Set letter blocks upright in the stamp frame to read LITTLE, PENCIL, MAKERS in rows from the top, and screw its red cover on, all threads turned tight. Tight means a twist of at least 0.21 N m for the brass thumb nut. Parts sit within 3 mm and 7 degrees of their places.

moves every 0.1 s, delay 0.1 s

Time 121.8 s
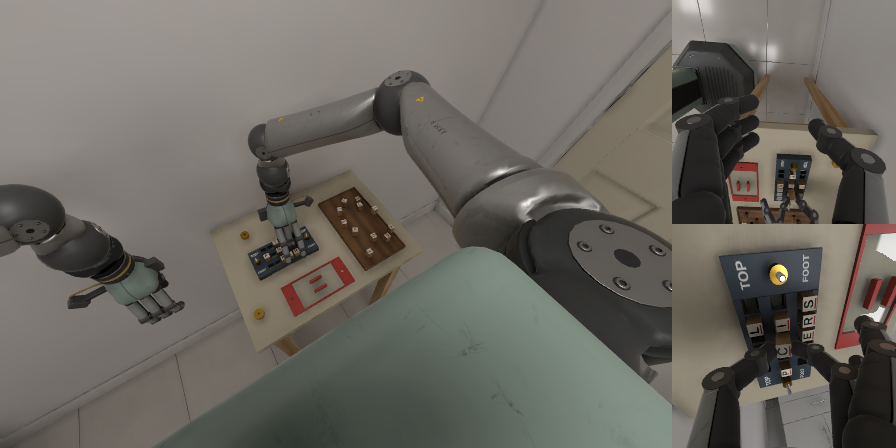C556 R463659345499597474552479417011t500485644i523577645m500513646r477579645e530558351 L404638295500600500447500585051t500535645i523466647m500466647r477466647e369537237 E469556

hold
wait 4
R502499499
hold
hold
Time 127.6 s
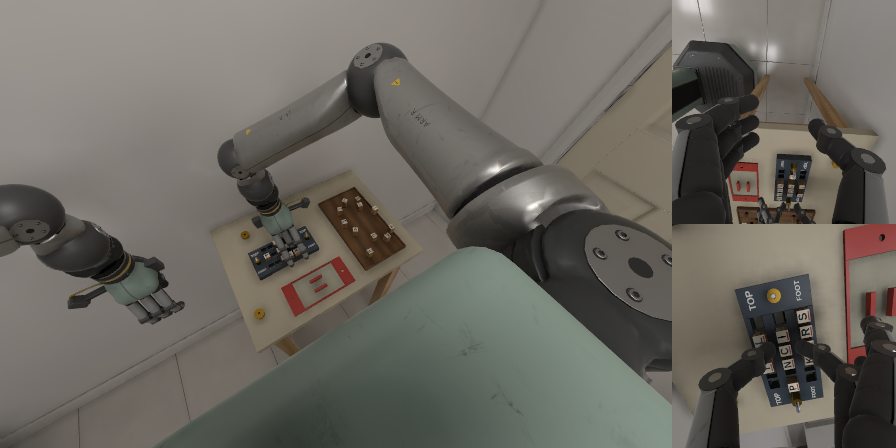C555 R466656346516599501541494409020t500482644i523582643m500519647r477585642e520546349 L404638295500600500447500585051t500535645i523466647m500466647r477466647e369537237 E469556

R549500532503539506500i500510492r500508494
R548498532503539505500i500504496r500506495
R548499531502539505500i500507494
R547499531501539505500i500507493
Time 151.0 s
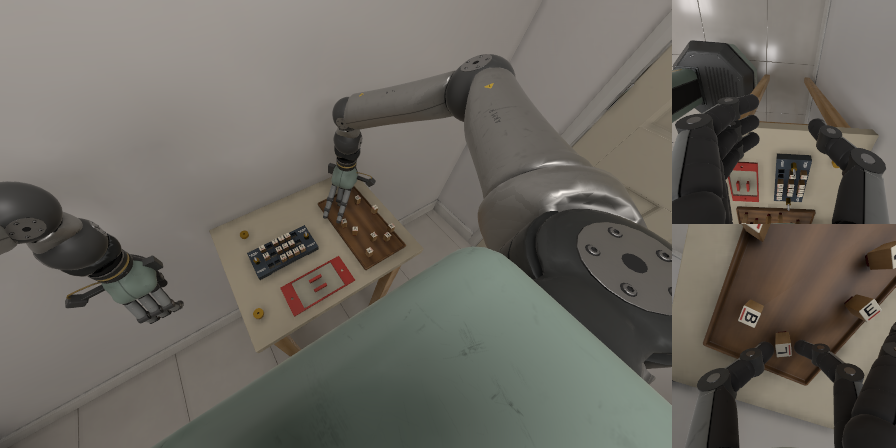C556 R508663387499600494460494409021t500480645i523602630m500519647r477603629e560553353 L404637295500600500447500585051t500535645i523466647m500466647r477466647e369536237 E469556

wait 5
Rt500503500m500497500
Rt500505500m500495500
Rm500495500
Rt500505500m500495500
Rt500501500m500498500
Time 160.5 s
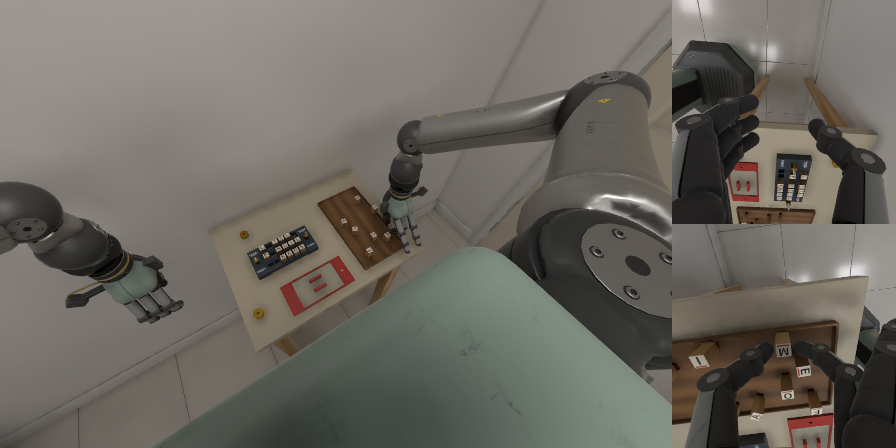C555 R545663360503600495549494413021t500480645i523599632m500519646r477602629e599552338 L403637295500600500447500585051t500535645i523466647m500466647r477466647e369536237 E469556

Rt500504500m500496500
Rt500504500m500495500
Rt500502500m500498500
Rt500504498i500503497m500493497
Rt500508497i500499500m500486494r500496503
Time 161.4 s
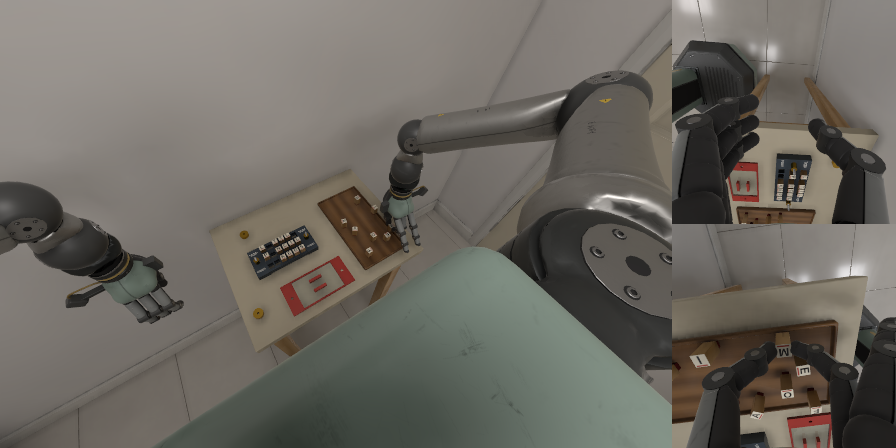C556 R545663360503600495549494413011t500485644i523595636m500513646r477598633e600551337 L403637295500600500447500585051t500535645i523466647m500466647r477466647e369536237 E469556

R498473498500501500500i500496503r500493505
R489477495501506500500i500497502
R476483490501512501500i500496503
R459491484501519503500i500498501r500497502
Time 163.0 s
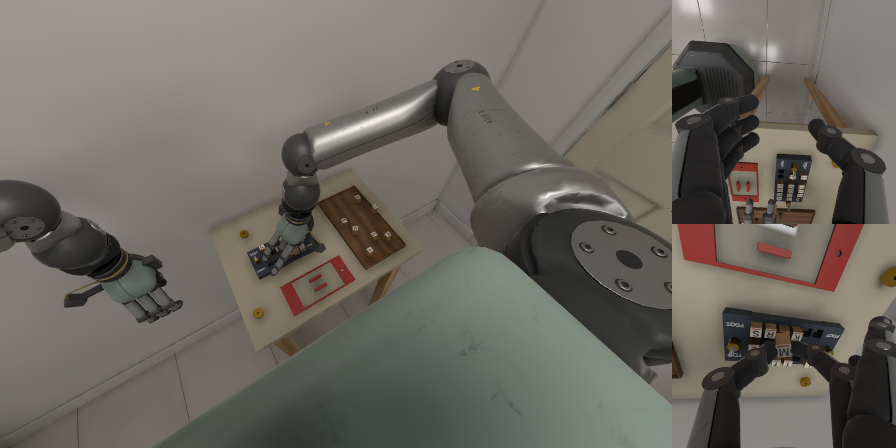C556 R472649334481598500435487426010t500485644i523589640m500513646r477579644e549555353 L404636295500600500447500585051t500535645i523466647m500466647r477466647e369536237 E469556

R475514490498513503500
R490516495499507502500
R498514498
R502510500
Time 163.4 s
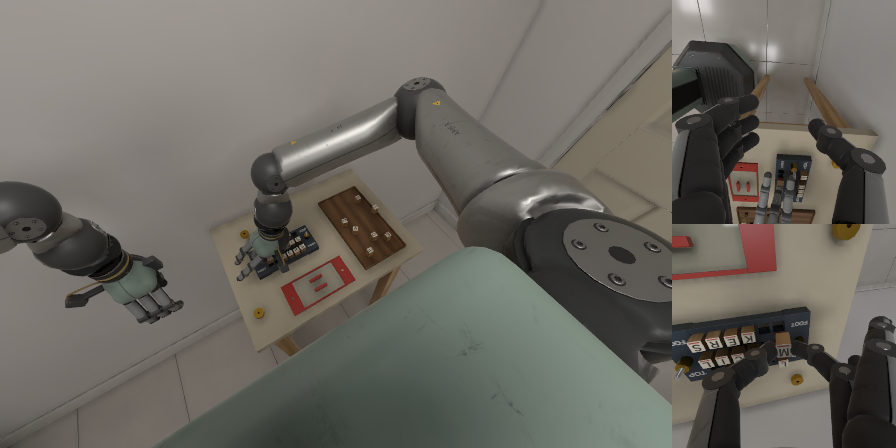C555 R455654328476597502418480447010t500485644i523589640m500513646r477579645e538561352 L404637295500600500447500585051t500535645i523466647m500466647r477466647e370536237 E469556

R502506500
hold
hold
hold
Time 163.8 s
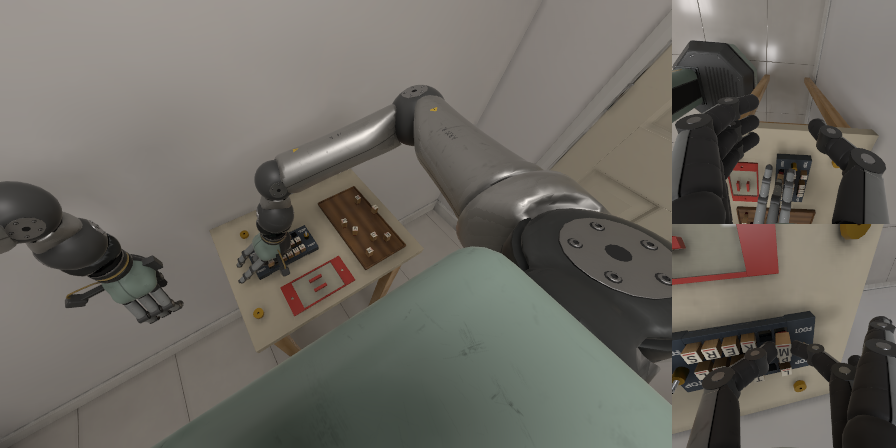C555 R455658327475597502417480448010t500485644i523589640m500513646r477578645e537564352 L404636295500600500447500585051t500535645i523466647m500466647r477466647e369536237 E469556

R499504500
R498508501500499499500
R499507501
R500503500
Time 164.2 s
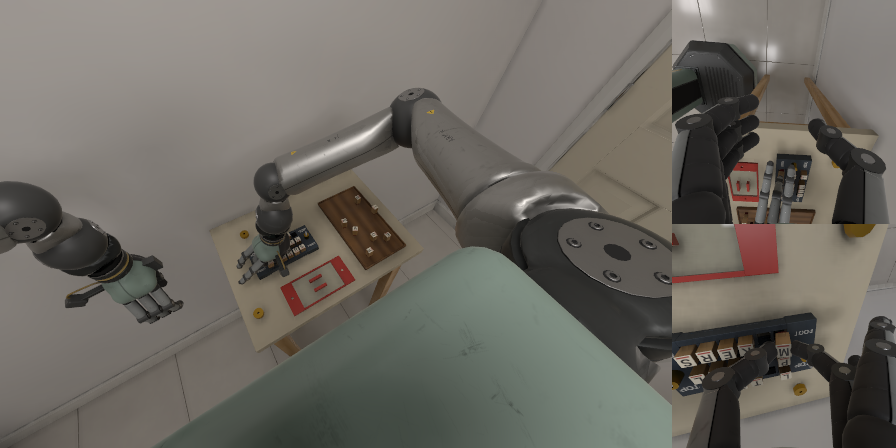C555 R454661328476597501418480447010t500485644i523589640m500513646r477578645e536565351 L404636295500600500447500585051t500535645i523466647m500466647r477466647e369536237 E469556

R502501499
R504500498
R504500499
R502501499500500499500
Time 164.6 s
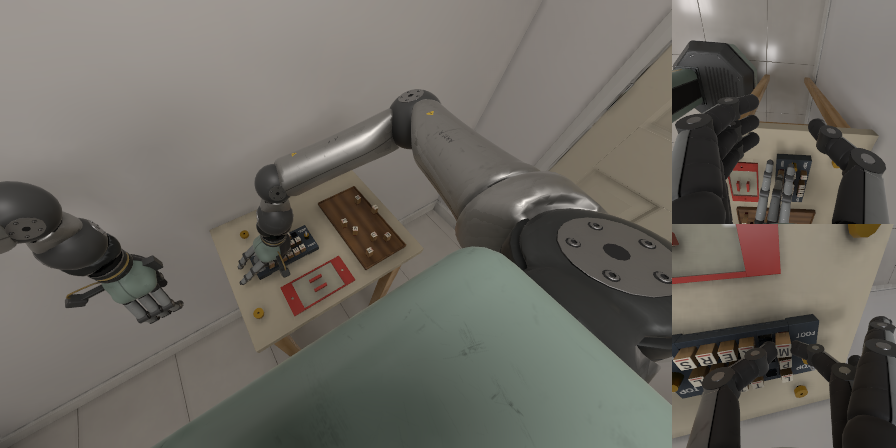C555 R455661328476597501418480447010t500485644i523589640m500513646r477578645e537565351 L404637295500600500447500585051t500535645i523466647m500466647r477466647e369536237 E469556

R499501500498500493500
R496501500497500487500
R495500499497500486500
R496500499498500488500
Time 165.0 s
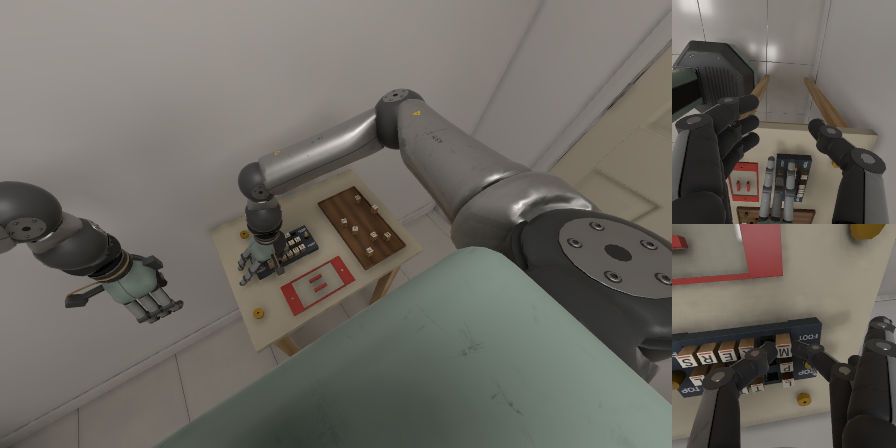C555 R454662328486599499416487447010t500485644i523589640m500513646r477578645e529564350 L404636295500600500447500585051t500535645i523466647m500466647r477466647e369536237 E469556

R498501499499500493500
R500502499
R501503500499500500500
R500504501
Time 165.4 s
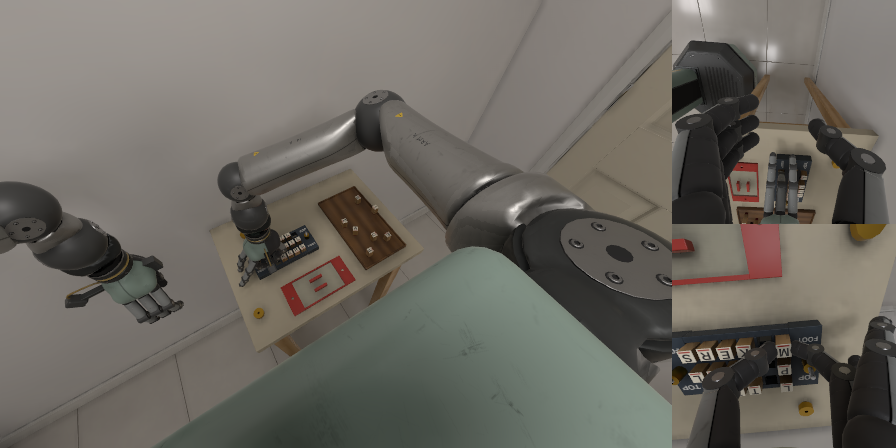C555 R453663328497600497415496448010t500485644i523589640m500513646r477578645e521564348 L404637295500600500447500585051t500535645i523466647m500466647r477466647e369536237 E469556

hold
R500500499500500500500
R501499499
hold
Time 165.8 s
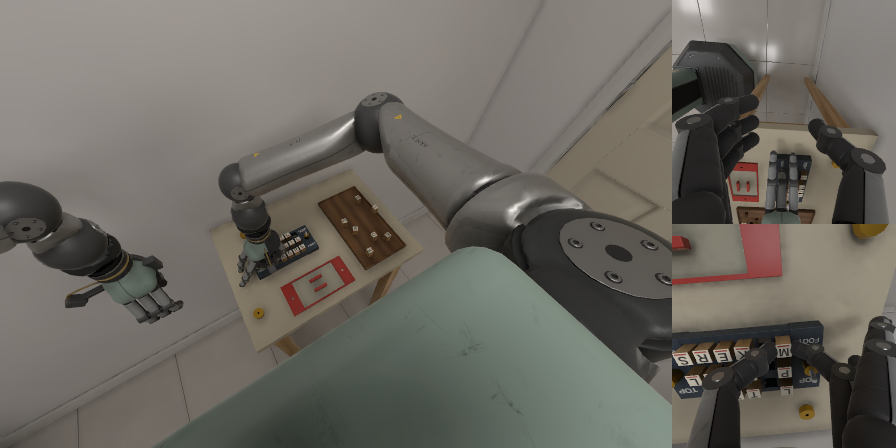C555 R453664328497600496415496448010t500485644i523589640m500513646r477578645e521564347 L404637295500600500447500585051t500535645i523466647m500466647r477466647e369536237 E469556

Rt500509497m500487495
Rt500503499m500495499
Rt500499500m500501500
hold
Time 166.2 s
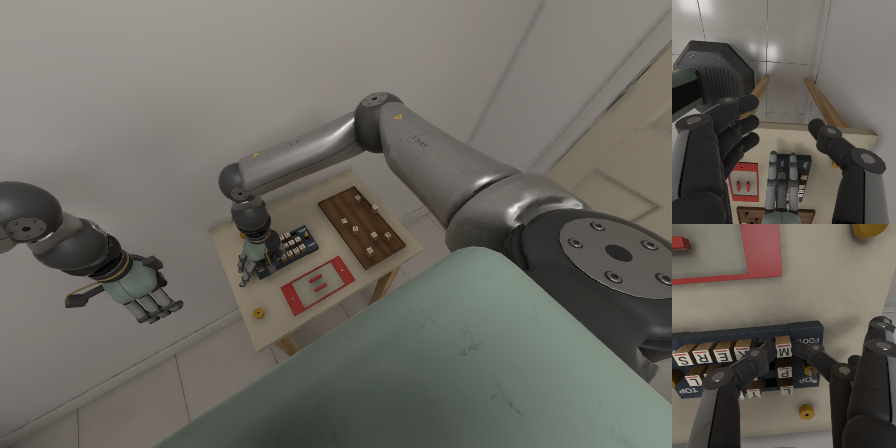C555 R453664328497600496415495448011t500485644i523589640m500513646r477578645e521564347 L404636295500600500447500585051t500535645i523466647m500466647r477466647e369536237 E469556

Rt500499500
Rt500499500m500500499
Rt500498500m500502500
Rt500498500m500502500
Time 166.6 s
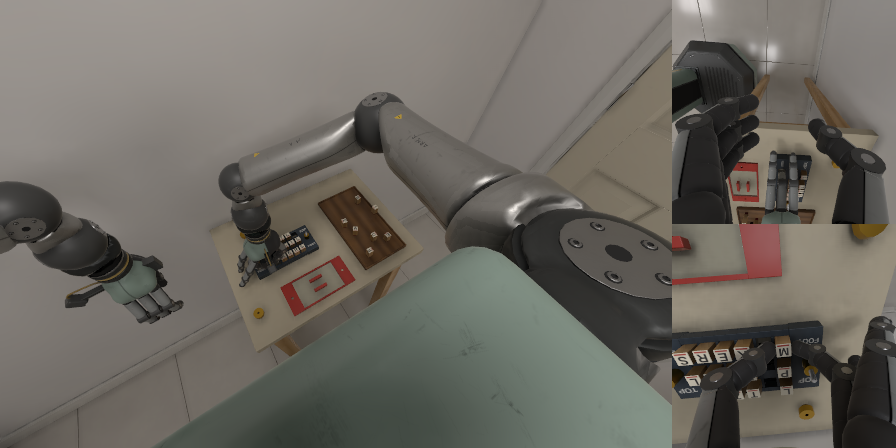C555 R453664328497600496415495448015t500482645i523589640m500515646r477578645e521564347 L404637295500600500447500585051t500535645i523466647m500466647r477466647e369536237 E469556

hold
Ri500506496m500502500r500511494
R501498500t500499500r500516491
R501489500i500511492r500516490
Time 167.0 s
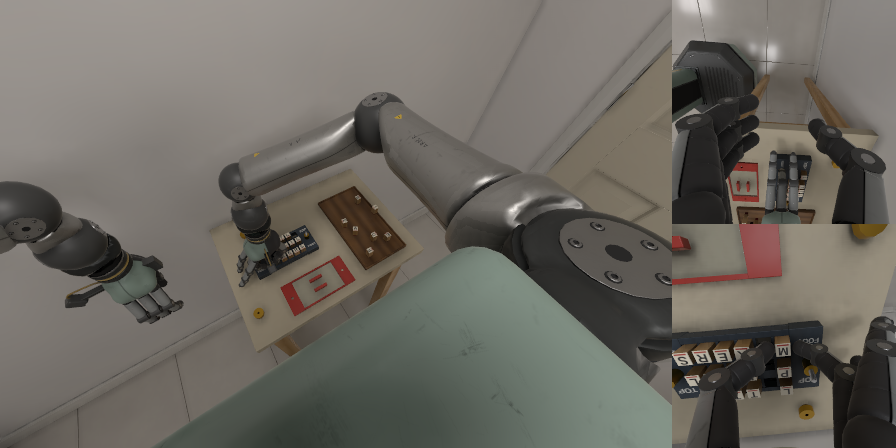C555 R453664328497600496415495448019t500481645i523591639m500517646r477584642e521564347 L404637295500600500447500585051t500535645i523466647m500466647r477466647e369536237 E469556

R503480500500501500500t500499500r500514490
R512477502500505500500i500508494m500501500e510482506
R524479505500511500500i500505496r500506495e520476509
R541487510500520499500r500503497e536483511
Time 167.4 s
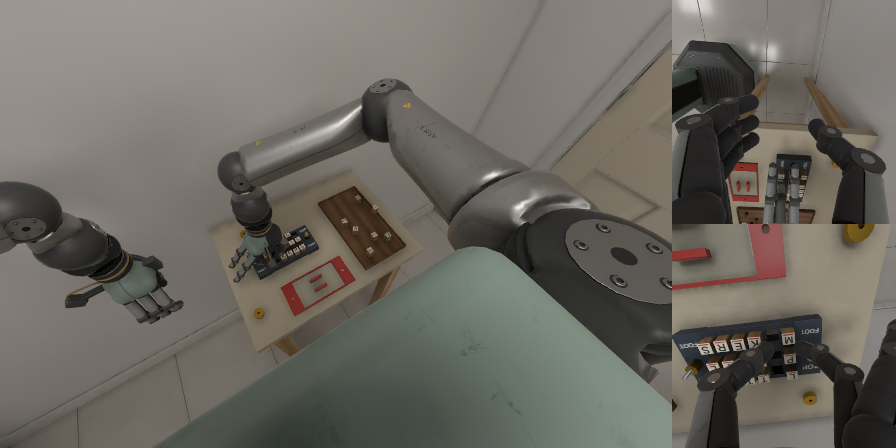C555 R456656329497600496412496452021t500480645i523601631m500518646r477600631e523560349 L404637295500600500447500585051t500535645i523466647m500466647r477466647e370536237 E469556

R555496514500526499500e550497510
R561499516500529499500e558503507
R561499516500529500500e561500503
R560500515500529500500r500501500e560500498
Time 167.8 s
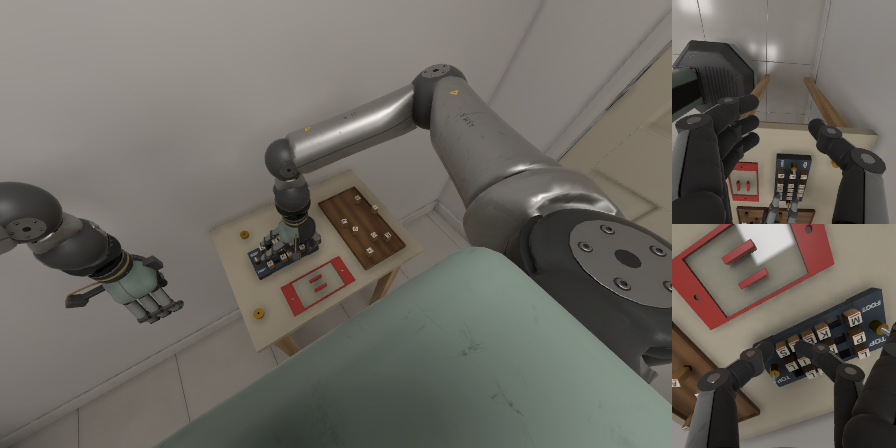C556 R479654335497600498401497490021t500480645i523602630m500519646r477602629e544556353 L404637295500600500447500585051t500535645i523466647m500466647r477466647e369536237 E469556

R560499515500530500500e563499493
R559499515501530500500
R560500515501529499500
R561500515500529499500
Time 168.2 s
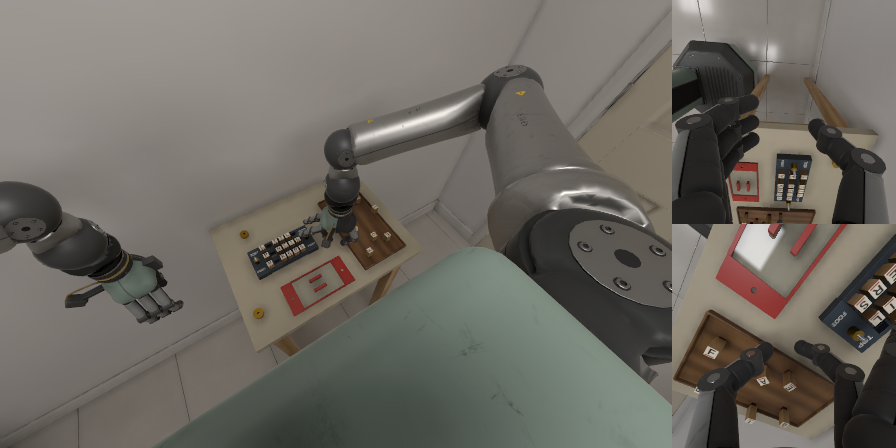C555 R505654342496600501406496535021t500480645i523602630m500519646r477603629e572555350 L404636295500600500447500585051t500535645i523466647m500466647r477466647e369536237 E469556

R559500515500529500500
R561499516501530501500
R558500514501528501500
R543504510500521500500
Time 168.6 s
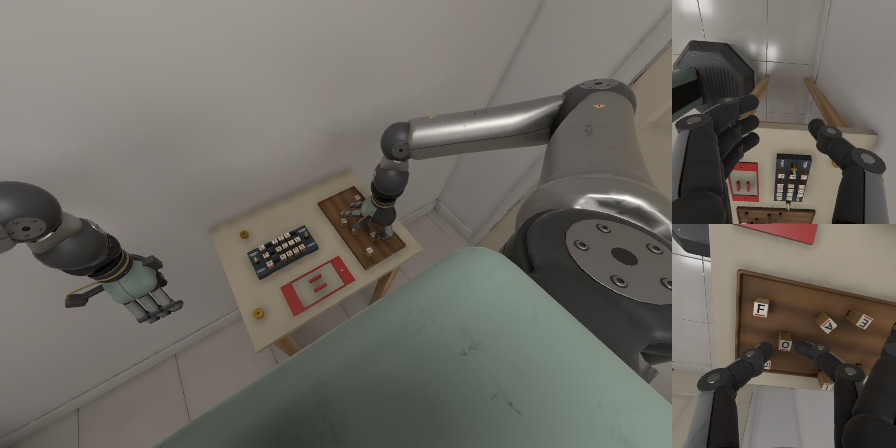C556 R531654349496600503431495572021t500480645i523602630m500519646r477603629e598555338 L403636295500600500447500585051t500535645i523466647m500466647r477466647e369536237 E469556

R526509506500513500500
R511509502500506500500
R503505501
R500501499
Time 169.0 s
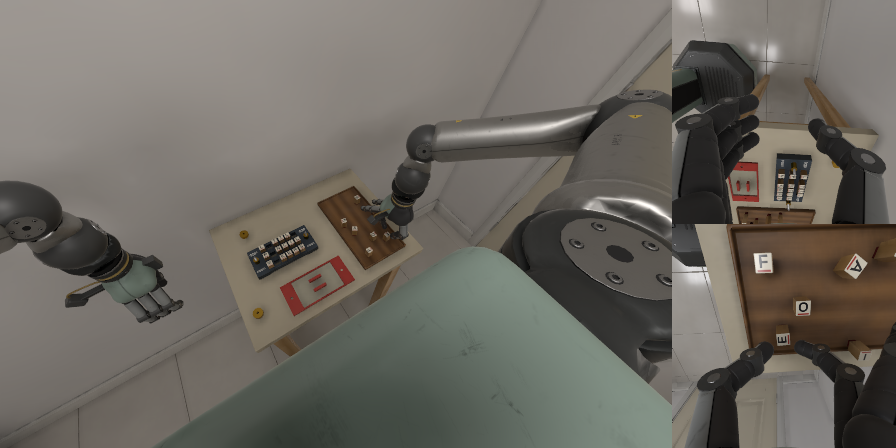C555 R541657352496600503444495583021t500480645i523602630m500519646r477603629e607555331 L403636296500600500447500585051t500535645i523466647m500466647r477466647e368536237 E469556

hold
hold
hold
R499506499
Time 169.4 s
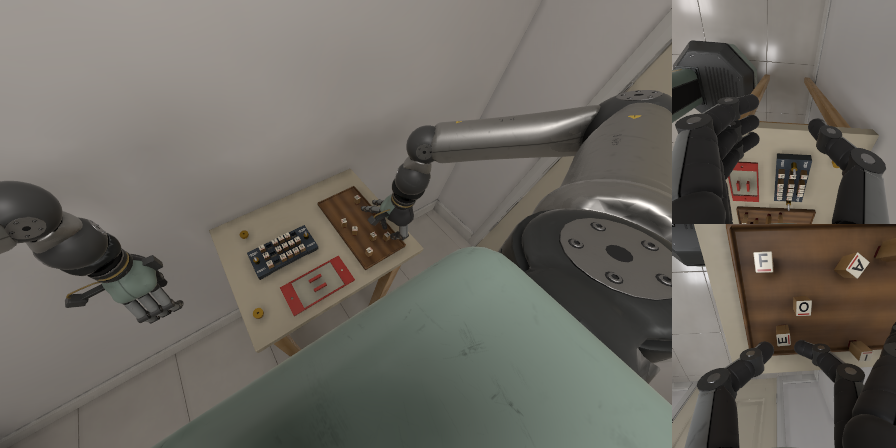C555 R541658352496600503444495583021t500480645i523602630m500519646r477603629e608555331 L403636295500600500447500585051t500535645i523466647m500466647r477466647e369536237 E469556

R499512499
R499512499
R500507500
R500503499
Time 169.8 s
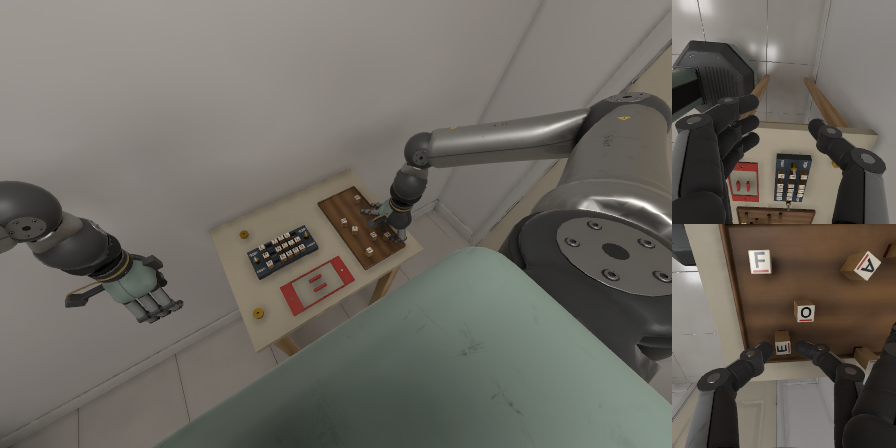C556 R541662352496600503444495583021t500480645i523602630m500519646r477603629e606556332 L403636295500600500447500585051t500535645i523466647m500466647r477466647e369536237 E469556

R500500498
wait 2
Rt500501500m500499500
Rt500505500m500496500
hold
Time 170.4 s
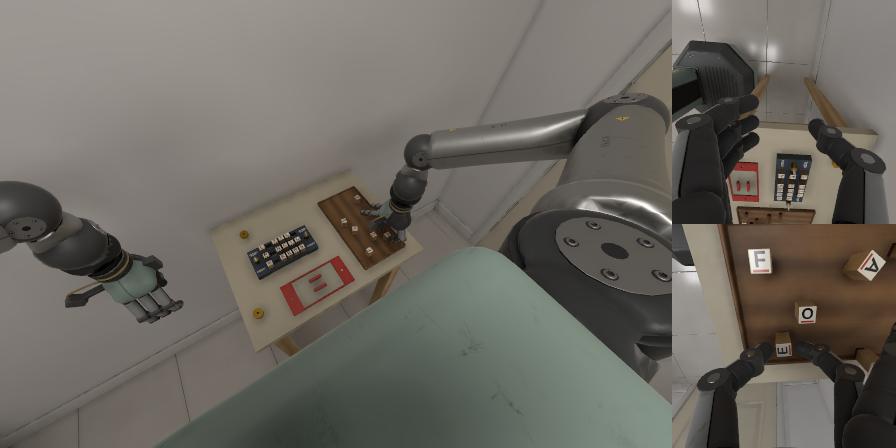C555 R541663352496600503444495583021t500480645i523602630m500519646r477603629e606556332 L403636295500600500447500585051t500535645i523466647m500466647r477466647e369536237 E469556

Rt500505500m500496500
Rt500505500m500496500
Rt500502499m500497499
Rt500506497i500498502m500490496r500498502
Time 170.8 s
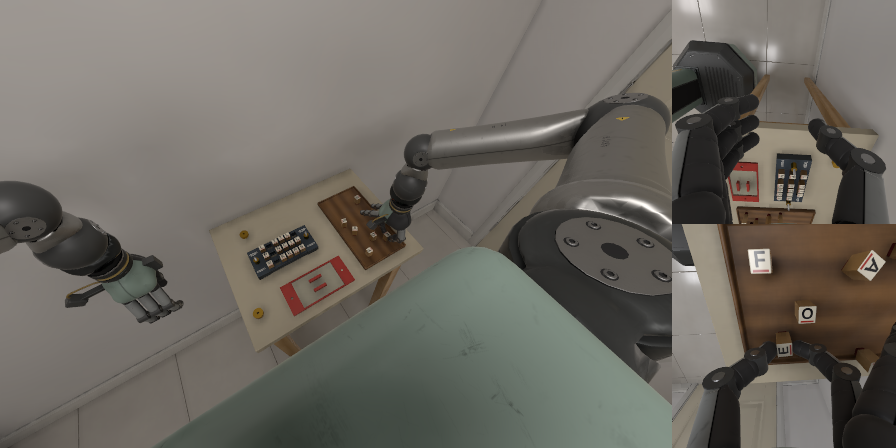C555 R541663352496600503444495583014t500484645i523602630m500516647r477603629e606556332 L403636295500600500447500585051t500535645i523466647m500466647r477466647e369536237 E469556

Rt500510495i500495504m500483492r500494505
R500498499t500512495i500493506m500482492r500492506
R500492499i500494505m500482492r500493505
R500485499i500494505r500494505
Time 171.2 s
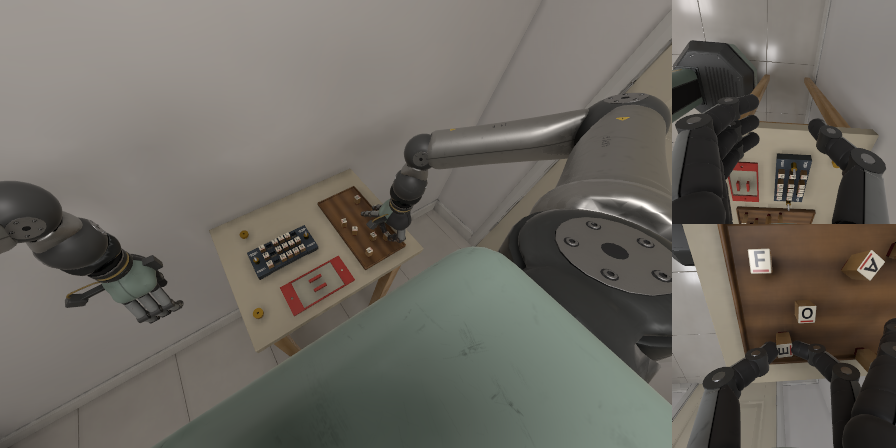C555 R541663352496600503444495583011t500486644i523598633m500514646r477597634e606556332 L403636295500600500447500585051t500535645i523466647m500466647r477466647e369536237 E469556

R500478499i500493505r500493504
R499473499500499499500r500493504
R492475500500491499500r500496503
R483482500499480499500i500497502
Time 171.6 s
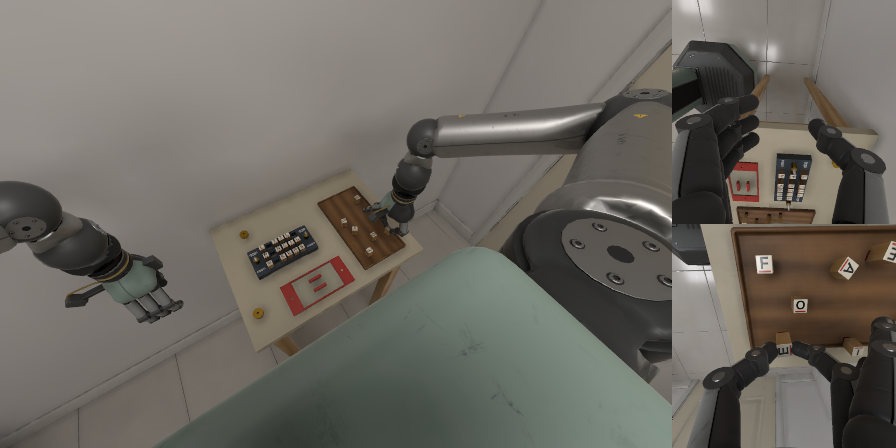C555 R540653352496600503442496581011t500486644i523590639m500514646r477586642e608554330 L403636295500600500447500585051t500535645i523466647m500466647r477466647e369536237 E469556

R470490501498465499500i500496502e473496523
R460496503497454499500
R456499503496449500500
R456500501496448501500i500496502
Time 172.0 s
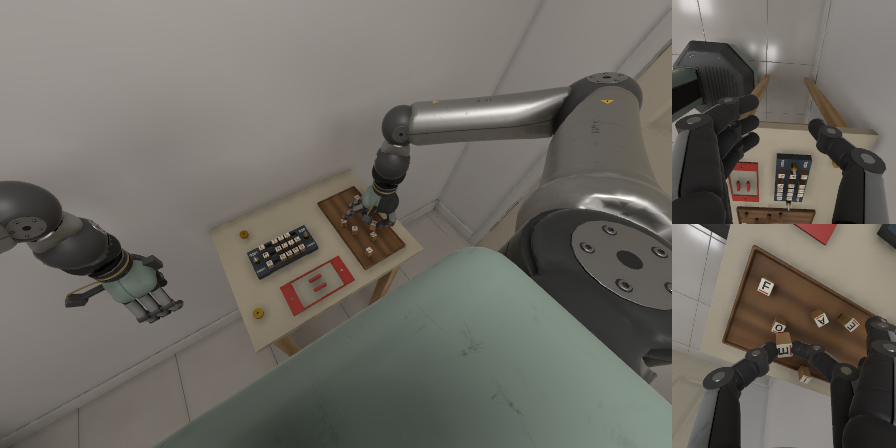C555 R529649353497600499411498546011t500486644i523586642m500514646r477589640e598553339 L403636296500600500447500585051t500535645i523466647m500466647r477466647e369536237 E469556

R456499501497447502500
R457499501497447504500i500495502e453497521
R457500502497447505500e452487518
R457499503497448506500i500496502e452488515
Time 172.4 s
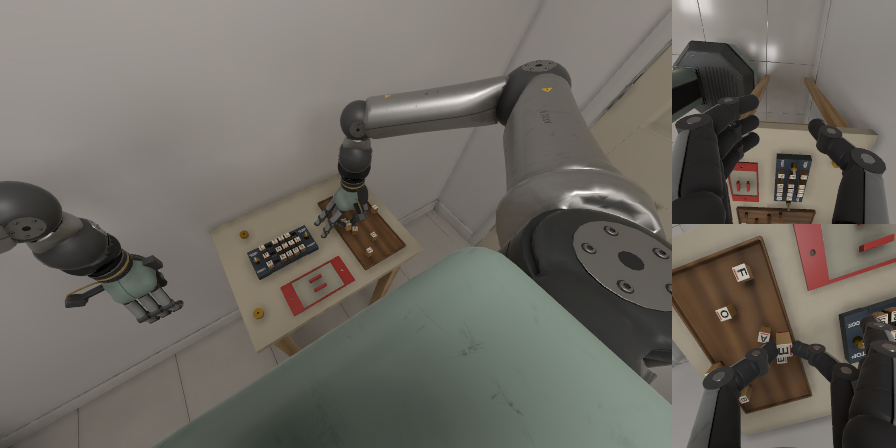C556 R510649354498599490405495469011t500486644i523582643m500514646r477589640e579553348 L403636295500600500447500585051t500535645i523466647m500466647r477466647e369536237 E469556

R456499503497447507500e452492512
R457499502497448507500e451495508
R457499502497448508500e450494506
R457499502496448510500e449494501
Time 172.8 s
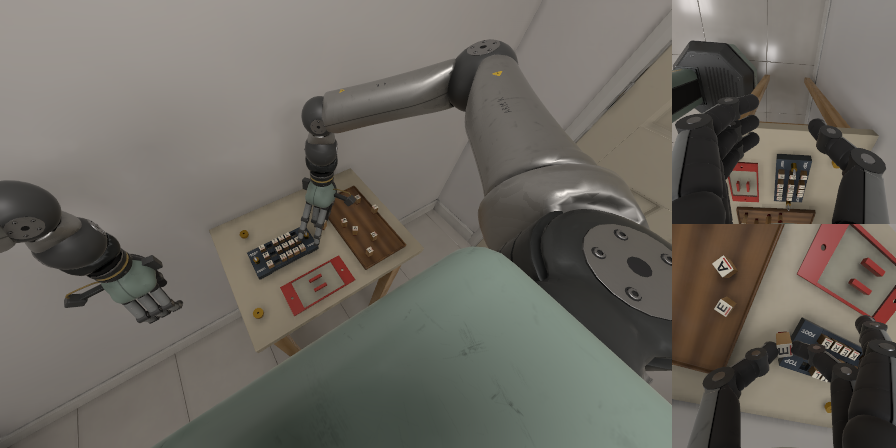C556 R489649355498598482464483408011t500486644i523578645m500514646r477589640e558548353 L404636295500600500447500585051t500535645i523466647m500466647r477466647e369536237 E469556

R457500502496448511500
R459501502497450511500
R470508501498463509500
R482515500498477506500
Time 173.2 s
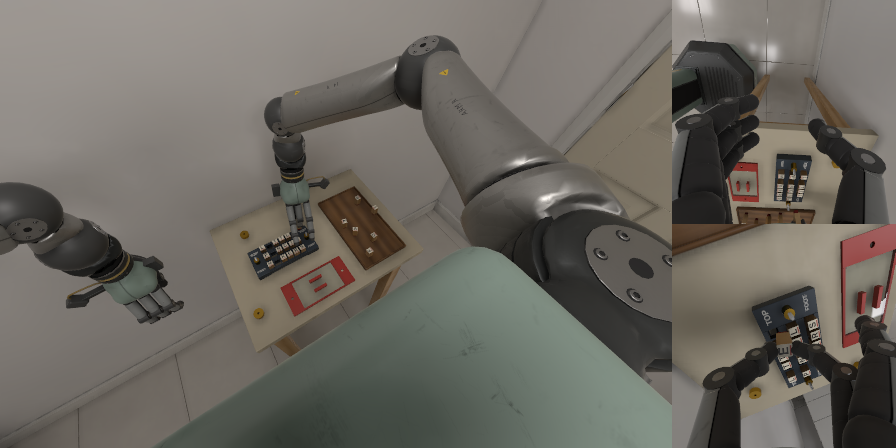C556 R471650357499597475539478411011t500486644i523578645m500514646r477589640e537546353 L404637295500600500447500585051t500535645i523466647m500466647r477466647e369536237 E469556

R493516499499489503500
R499513499
R501509499
R501506499
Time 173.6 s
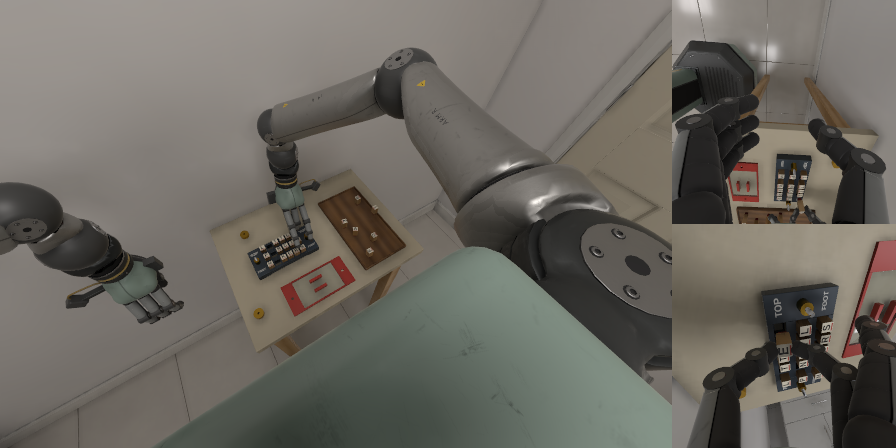C556 R467657357499596474552478418011t500486644i523578645m500514646r477589640e529550351 L404637295500600500447500585051t500535645i523466647m500466647r477466647e369536237 E469556

hold
hold
hold
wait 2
R502500500
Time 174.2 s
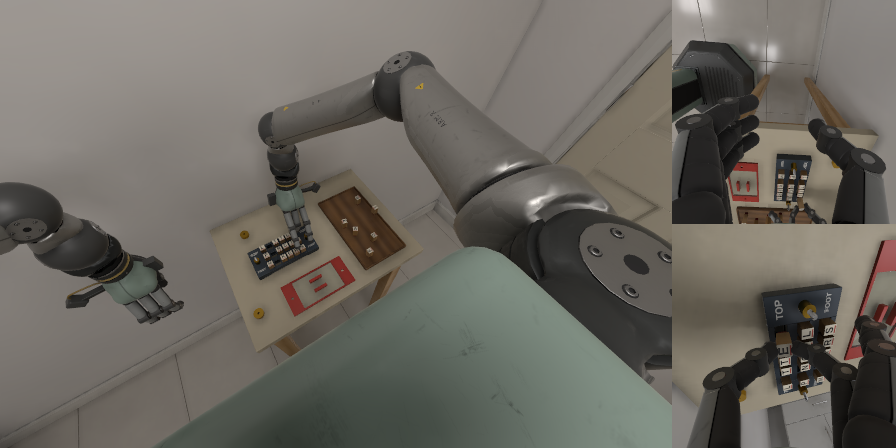C556 R467658357499597474552478418011t500486644i523578645m500514646r477589640e529551351 L404637295500600500447500585051t500535645i523466647m500466647r477466647e369536237 E469556

hold
hold
hold
R500504498499500500500
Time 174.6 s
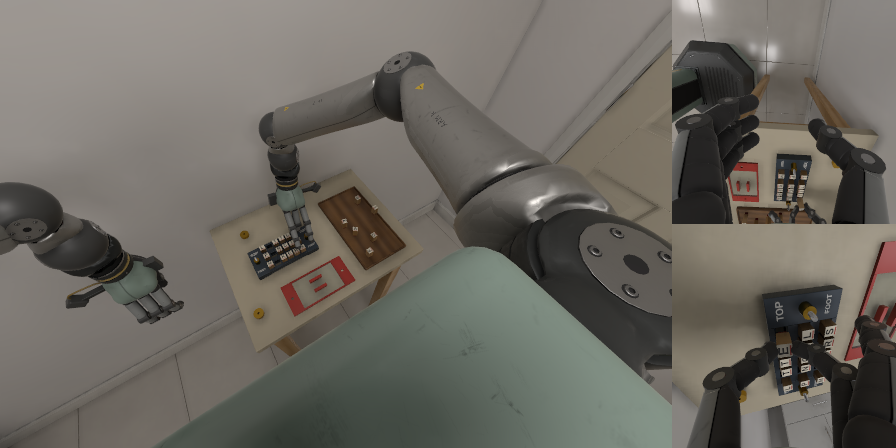C556 R467658357499597474552478417011t500486644i523578645m500514646r477589640e529551351 L404637295500600500447500585051t500535645i523466647m500466647r477466647e369536237 E469556

R500508497498500499500
R500507497
R500504498
R501502500
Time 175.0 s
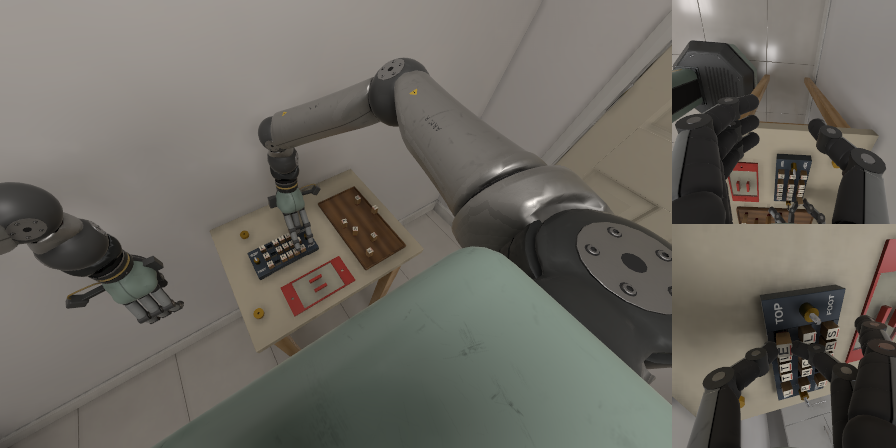C556 R467661356500596472552476418011t500486644i523578645m500514646r477589640e527553351 L404637295500600500447500585051t500535645i523466647m500466647r477466647e369536237 E469556

R502500502
R502499502
R501500500501500499500
R500500497507500498500
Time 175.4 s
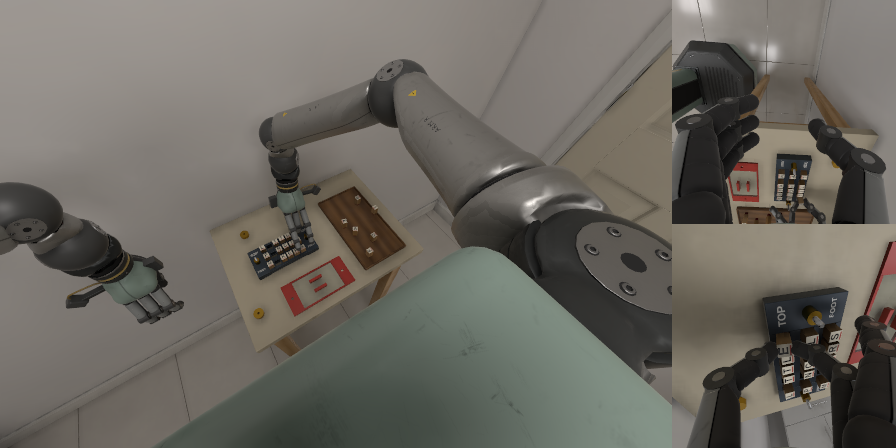C556 R467662357500596472552476418011t500486644i523578645m500514646r477589640e527553351 L404637295500600500447500585051t500535645i523466647m500466647r477466647e369536237 E469556

R500499495513500498500
R500499494514500498500
R500499494512500498500
R500501496507500498500
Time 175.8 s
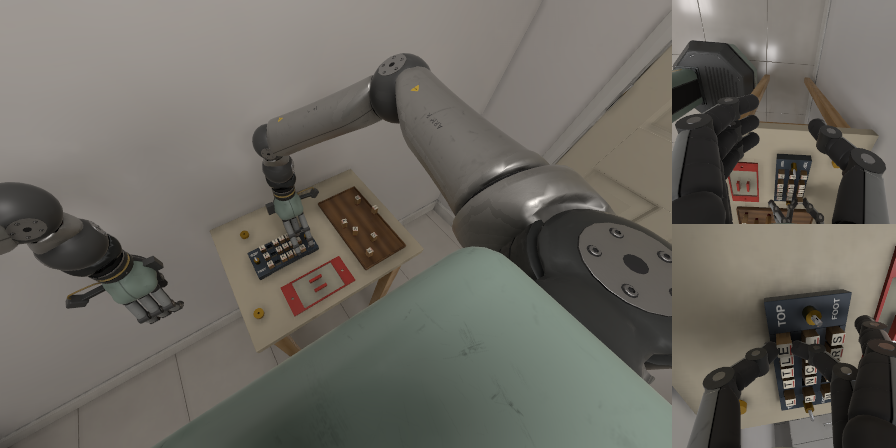C555 R467662356503599489551489415011t500486644i523578645m500514646r477589640e527551351 L404637295500600500447500585051t500535645i523466647m500466647r477466647e369536237 E469556

R500503498
hold
hold
hold
